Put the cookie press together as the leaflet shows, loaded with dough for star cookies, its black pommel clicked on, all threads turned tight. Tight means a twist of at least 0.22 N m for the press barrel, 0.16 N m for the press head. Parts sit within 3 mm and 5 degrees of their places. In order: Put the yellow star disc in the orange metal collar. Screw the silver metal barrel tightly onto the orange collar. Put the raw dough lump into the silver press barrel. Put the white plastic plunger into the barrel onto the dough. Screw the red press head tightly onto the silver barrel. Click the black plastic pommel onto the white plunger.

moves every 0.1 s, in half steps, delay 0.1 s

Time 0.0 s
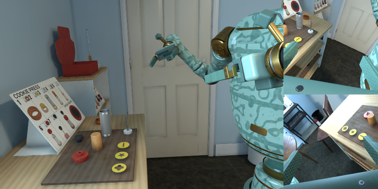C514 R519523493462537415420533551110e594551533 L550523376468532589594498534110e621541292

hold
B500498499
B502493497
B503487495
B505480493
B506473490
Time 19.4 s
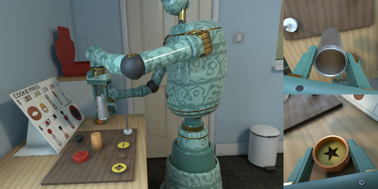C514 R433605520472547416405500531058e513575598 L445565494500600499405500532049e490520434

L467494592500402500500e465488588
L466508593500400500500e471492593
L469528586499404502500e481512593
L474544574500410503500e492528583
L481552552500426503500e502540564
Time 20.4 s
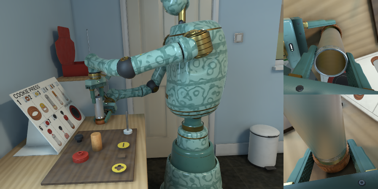C514 R434605520472547416405500531058e514575598 L434576524500600500443500418049e482525468

L501500498
hold
hold
L501504498
L503508497497500500500
L503510497
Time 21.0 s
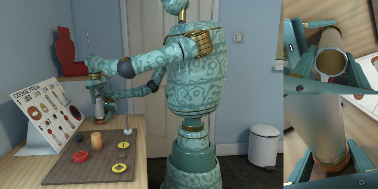C514 R434605520472547416405500531058e513575598 L434576524500600500442500418049e483526468

L501510498
L500512500
L500512500
L501510498
hold
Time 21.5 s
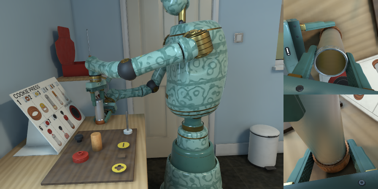C514 R434605520472547416405500531058e513575598 L434579524500600500442500418049e483527469

hold
L500504500500530500500
L500504500500564500500
L500504500500590500500e494476495
L500504500500606500500
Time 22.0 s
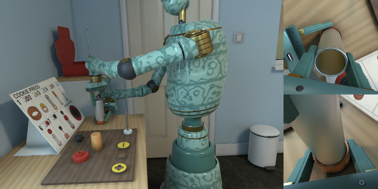C514 R434605520472547416405500531058e514575598 L434579523500600500425499433049e483526468

L500504500502614501500
L500504500502616501500
L500504500502616501500
L502504501502614501500
L500504500500614503500
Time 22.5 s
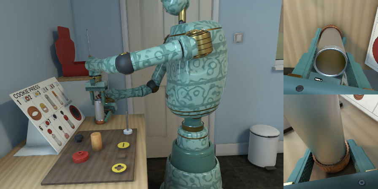C514 R434605520472547416405500531058e514575598 L434580523500600500405500530049e481520467

L500504500500616503500
L500502500502614501500
L500502500503616503500
L502502501503616503500
L502502501503616503500
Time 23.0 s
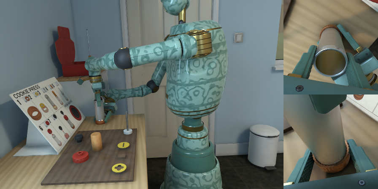C514 R434605520472547416405500531058e514575598 L435580523501600500479500598049e480515467

L500502503503614503500
L500502503504614501500
L502502501504616501500
L502502501504616501500
L502502501503614500500
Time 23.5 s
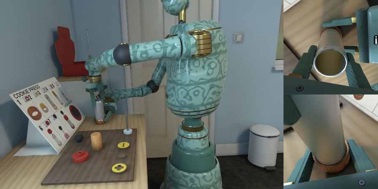C514 R434605520472547416405500531058e514575598 L434580523500600499576500565049e480511468

L502502501503614500500
L502502501503614500500
L502502501503614500500
L500502500502614501500
L500502500502614501500
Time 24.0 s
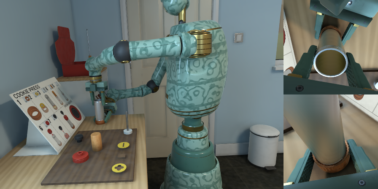C514 R434605520472547416405500531058e514575598 L434580523500600500593500464049e480508468

L499502502502614501500e500502503
L499502502502612501500
L499502502502598501500
L499502502502578501500
L499502502502544501500
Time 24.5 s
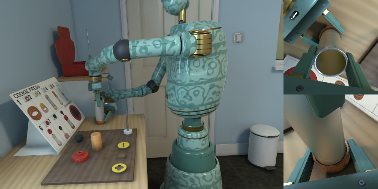C514 R434605520472547416405500531058e514575598 L435580523501600499518499402049e480507470

L499500502502516501500
hold
hold
L499502502502498501514
hold
